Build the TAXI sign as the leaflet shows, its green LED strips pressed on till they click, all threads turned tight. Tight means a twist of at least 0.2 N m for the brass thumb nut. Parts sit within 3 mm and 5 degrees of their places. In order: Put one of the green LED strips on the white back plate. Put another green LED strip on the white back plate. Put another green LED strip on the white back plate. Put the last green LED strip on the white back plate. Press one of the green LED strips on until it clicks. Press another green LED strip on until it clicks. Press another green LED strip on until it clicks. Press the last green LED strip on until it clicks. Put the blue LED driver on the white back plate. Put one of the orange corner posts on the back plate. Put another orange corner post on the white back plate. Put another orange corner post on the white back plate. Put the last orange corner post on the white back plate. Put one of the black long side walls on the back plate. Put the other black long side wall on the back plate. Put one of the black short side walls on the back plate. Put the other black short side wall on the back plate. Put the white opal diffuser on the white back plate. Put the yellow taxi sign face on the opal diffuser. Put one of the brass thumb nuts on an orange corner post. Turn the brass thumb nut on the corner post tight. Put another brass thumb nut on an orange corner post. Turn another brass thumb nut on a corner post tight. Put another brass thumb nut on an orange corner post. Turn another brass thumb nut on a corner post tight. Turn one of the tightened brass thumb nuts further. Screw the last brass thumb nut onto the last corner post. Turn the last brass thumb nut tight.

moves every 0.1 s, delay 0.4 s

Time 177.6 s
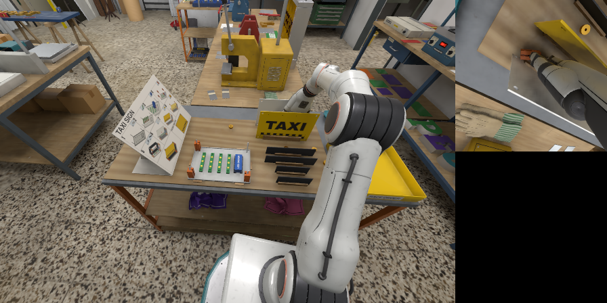C551 R587643450499545589481588456042t579647605i538703637m506718645r475706639l443675621e560555312 E511551

R515498498501500500500
R517499498
R518499498
R517499497
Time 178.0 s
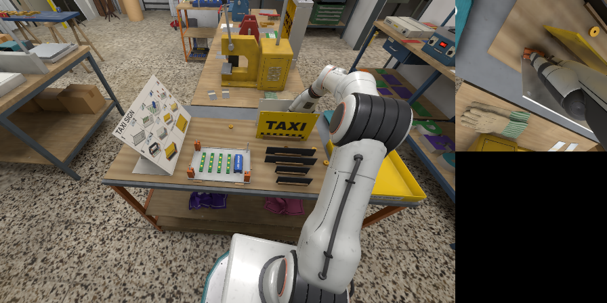C551 R592642451499540592481590461042t579647605i538703637m506718645r475706639l443675621e562555311 E511551

R517499497
R517499498i500499502
R516499498i500500501
R514499498i500499501
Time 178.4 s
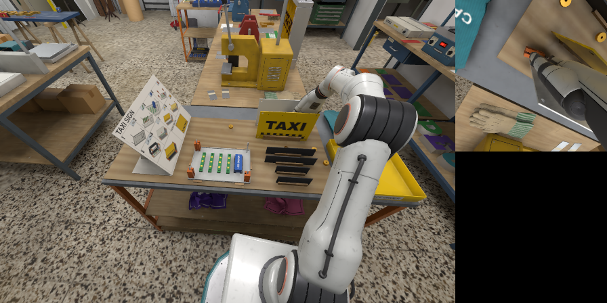C551 R599641450499539592480590461042t579647605i538703637m506718645r475706639l443675621e565557311 E511551

R502499498499500500500i501501499
R489498499498500500500
R485497500
R487498499499500499500
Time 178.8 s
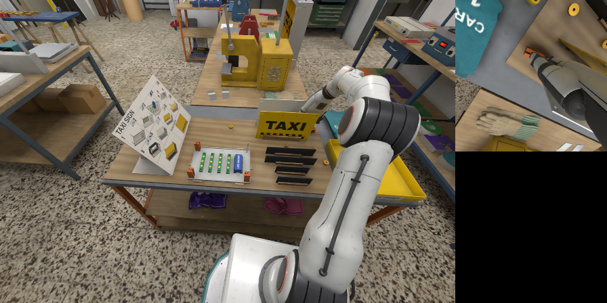C551 R607641450499539592480590461042t579647605i537703638m506718645r475706639l443675621e569558312 E511551

R492499499499500500500
hold
R500499499
hold
